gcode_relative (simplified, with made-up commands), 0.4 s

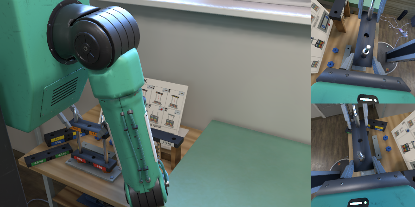R 397 40 213, 1 65 -76, 100 -1 0, 56. L 398 197 207, -1 -64 -77, -100 1 0, 56. Base. Camera -443 -647 920, 77 42 -48, 48 -88 -1

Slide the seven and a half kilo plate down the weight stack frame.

T1 G91 G1 X0.5 Y0.1 Z-72.0 A0.0 B0.0 C0.0 S45.8
T2 G91 G1 X-0.1 Y0.3 Z-71.1 A0.0 B0.0 C0.0 S45.6
